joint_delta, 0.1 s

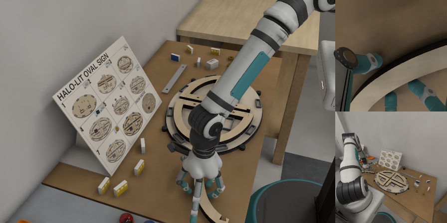R joints -48 54 83 1 42 -152, 465 470 19, 1 0 -100, -94 -34 -1, 49, tips 0 -32 147, 113 -36 129, 19 26 147, -19 26 146, -113 -36 129. Torso joints 763. Base. Camera 380 1117 786, 22 -77 -60, -96 -27 -1

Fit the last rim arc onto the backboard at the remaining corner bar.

R500500500500500500481t500514500i500500500m495493500r505494500l500500500 B500500500
